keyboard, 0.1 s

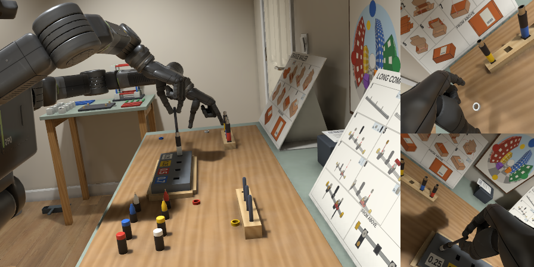R -90 195 1092, 3 100 1, 100 -3 0, 0, tips 15 36 125, 16 57 126, 7 44 66, -10 41 59, -21 40 54. L -9 327 1453, 0 100 0, -100 0 0, 72, tips 15 13 123, 15 -106 124, 7 -44 74, -10 -40 66, -22 -40 59. Base. Camera 371, -2 24 97, 100 10 0

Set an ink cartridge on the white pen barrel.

R> z4 thumb 0 -2 0 index -1 3 0
